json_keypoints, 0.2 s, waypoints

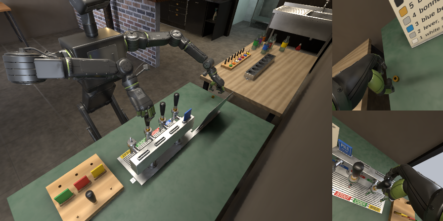R 488 -50 1066, -1 1 -100, 100 -3 -1, 20, tips 15 32 124, 24 68 125, 6 65 125, -10 41 58, -21 40 53. L 492 610 852, 0 -1 -100, -98 -21 0, 19, tips 17 -23 106, 17 -70 108, 6 -43 74, -10 -40 66, -22 -39 60. Base. Camera 903 -373 1590, -49 54 -69, 72 70 3
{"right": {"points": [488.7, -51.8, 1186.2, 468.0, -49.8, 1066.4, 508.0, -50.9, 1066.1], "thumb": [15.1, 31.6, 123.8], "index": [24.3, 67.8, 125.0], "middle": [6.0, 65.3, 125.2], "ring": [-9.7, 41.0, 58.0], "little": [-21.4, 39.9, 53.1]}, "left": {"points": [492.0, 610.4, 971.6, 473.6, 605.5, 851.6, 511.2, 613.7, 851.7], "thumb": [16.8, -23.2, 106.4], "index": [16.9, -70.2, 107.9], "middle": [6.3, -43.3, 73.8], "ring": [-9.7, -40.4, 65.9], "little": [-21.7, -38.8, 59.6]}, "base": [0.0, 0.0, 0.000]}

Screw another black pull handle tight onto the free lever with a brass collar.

{"right": {"points": [489.1, -51.3, 1186.6, 478.0, -44.5, 1066.7, 499.9, -57.2, 1066.6], "thumb": [17.0, 47.2, 118.8], "index": [22.9, 60.2, 123.5], "middle": [5.8, 56.2, 121.8], "ring": [-9.8, 41.8, 56.5], "little": [-21.4, 41.0, 51.5]}, "left": {"points": [492.2, 610.3, 971.5, 473.7, 605.4, 851.4, 511.5, 613.6, 851.5], "thumb": [16.8, -23.6, 106.4], "index": [16.9, -70.3, 107.9], "middle": [6.3, -43.3, 73.7], "ring": [-9.7, -40.4, 66.0], "little": [-21.3, -38.9, 59.1]}, "base": [0.0, -0.1, -0.001]}
